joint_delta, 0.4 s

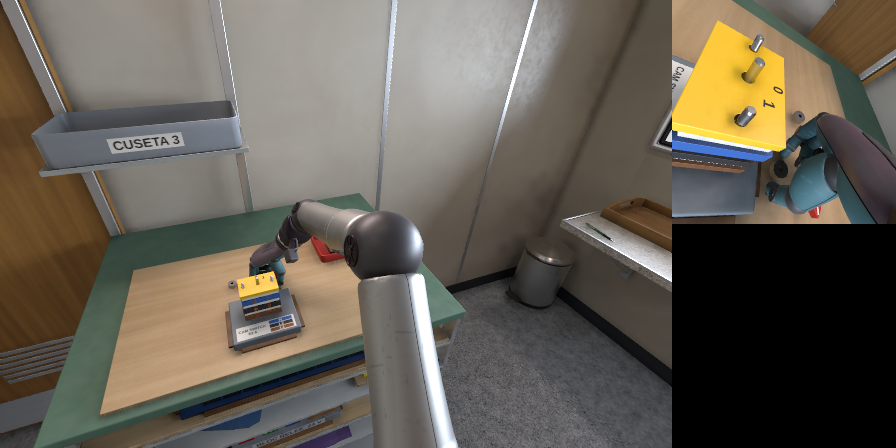R joints 11 48 14 65 29 57 -85, 671 77 26, 0 0 -100, 37 93 0, 20, tips 15 23 125, 15 71 126, 6 44 74, -10 40 66, -22 39 59. Torso joints 600. Base. Camera 27 123 625, 78 -29 -55, -34 -94 0

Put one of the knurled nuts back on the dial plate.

R500500500500500500500490t500508499i500492499m500500500r500500499l500500500 B500500500
